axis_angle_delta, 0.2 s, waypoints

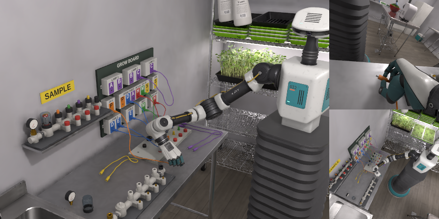R 342 -432 20, -28 7 -96, 23 97 0, 1, tips 18 34 106, 19 57 108, 7 43 66, -9 40 59, -21 40 53. Base. Camera 1492 509 975, -68 -61 -40, -67 74 0

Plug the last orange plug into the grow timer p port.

position: 0.0 0.0 2.7; rotation: 0.54 0.71 0.46 0.5; gripper: 0.0; thumb: 0.0 0.4 -0.2; index: 0.0 -0.5 -0.3; middle: 0.0 0.1 -0.2; ring: 0.0 0.1 -0.2; little: 0.0 0.1 -0.1
base: -0.1 0.0 0.1
